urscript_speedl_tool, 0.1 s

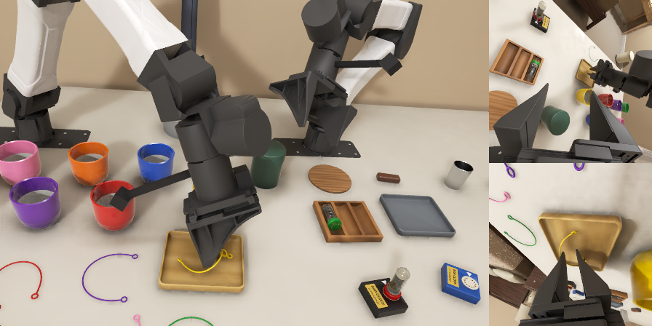R -3 429 351, 36 88 -30, -11 36 93, 20. L 160 294 513, -24 68 -69, -84 -51 -21, 75. Camera 455, 7 59 81, 99 -13 0

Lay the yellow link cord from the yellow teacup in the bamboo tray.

speedl(in_tool([0.000, 0.000, 0.000, 0.00, 0.00, 0.00]), a=5) # right
rq_move(187) # right
speedl(in_tool([0.000, 0.000, 0.000, 0.00, 0.00, 0.00]), a=5) # left
rq_move(0) # left
